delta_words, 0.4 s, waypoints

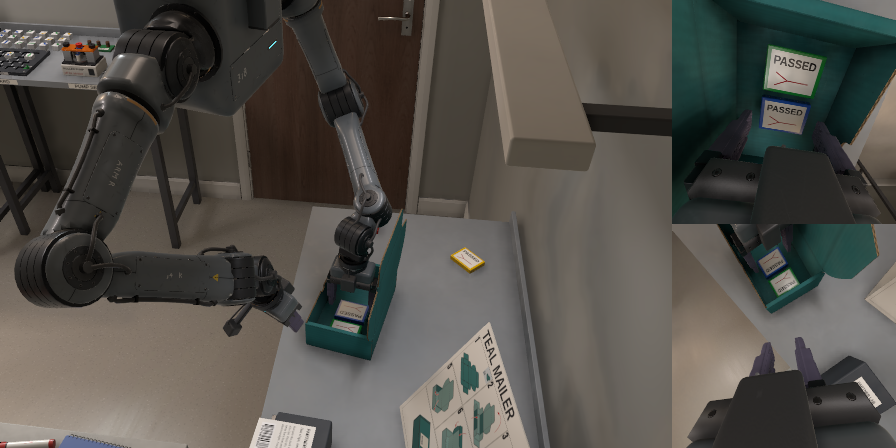R -91 978 867, 26 91 33, 79 0 -62, 32. L 43 1121 1049, 0 100 0, -95 0 30, 87. Base. Camera 1169, 0 64 77, 100 0 0

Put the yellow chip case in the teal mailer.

R left 1 tipaway 0 L right 11 up 71 away 37 tipaway 0 open 7 B500500500
